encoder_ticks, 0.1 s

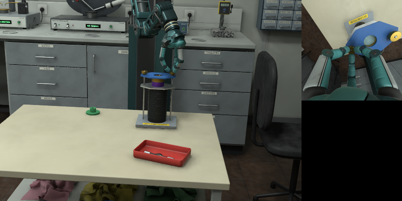R joints -47 29 93 11 -83 165, 410 380 243, 0 0 -100, -44 -90 0, 14, tips 0 -15 152, 13 8 153, -14 8 152. Torso joints 725. Base. Camera 1868 1031 602, -85 -44 -30, -46 89 3
1519,2375,3102,2176,1106,3929,14,0,-15,152,13,8,153,-14,8,152,725,0,0,2048

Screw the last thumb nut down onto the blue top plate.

1514,2373,3095,2164,1118,3937,14,0,-16,153,14,7,152,-14,8,153,725,0,0,2048
